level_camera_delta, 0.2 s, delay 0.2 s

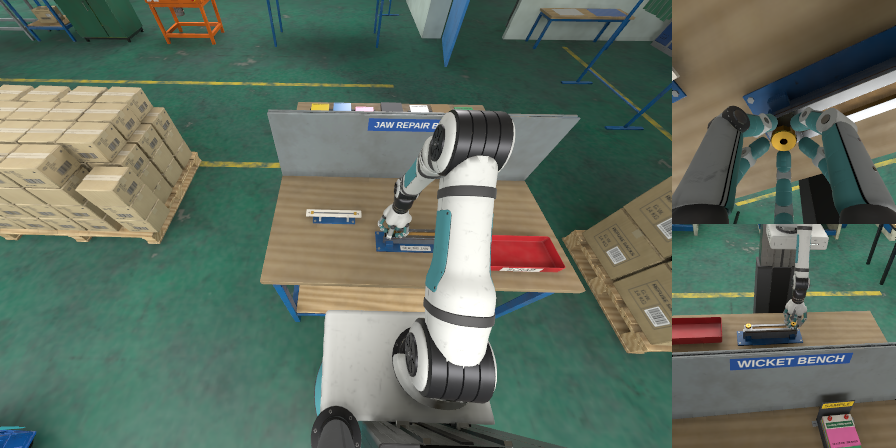R 233 847 540, 0 100 0, 17 0 -98, 35, tips 0 -26 146, 24 -8 146, 15 21 146, -15 20 147, -24 -8 146. Base. Camera 944, 0 83 56, 100 0 0

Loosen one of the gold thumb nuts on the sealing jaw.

R500500500501496500489t500505500i494501500m497496500r504495500l504501500 B500500500
